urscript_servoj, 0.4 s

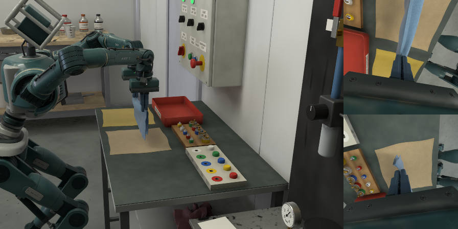R joints -39 134 42 94 122 -84 -59, 464 -303 172, -1 0 -100, -100 -1 1, 2. L joints 117 -11 -103 58 -58 90 -24, 459 -113 174, 0 0 -100, -100 -1 0, 2. Torso joints 246. Base. Camera 202 -1749 679, 24 91 -34, 97 -25 1
servoj([-0.6789, 2.3323, 0.7408, 1.6438, 2.1370, -1.4584, -1.0359]) # right
rq_move(250) # right
servoj([2.0418, -0.1856, -1.8020, 1.0197, -1.0126, 1.5649, -0.4121]) # left
rq_move(249) # left
set_torso([0.246])
set_base([0.000, 0.000, 0.0000])

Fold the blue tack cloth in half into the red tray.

servoj([-0.6780, 2.3305, 0.7405, 1.6447, 2.1364, -1.4585, -1.0364]) # right
rq_move(247) # right
servoj([2.0424, -0.1871, -1.8021, 1.0188, -1.0126, 1.5658, -0.4115]) # left
rq_move(246) # left
set_base([0.001, 0.035, 0.0011])
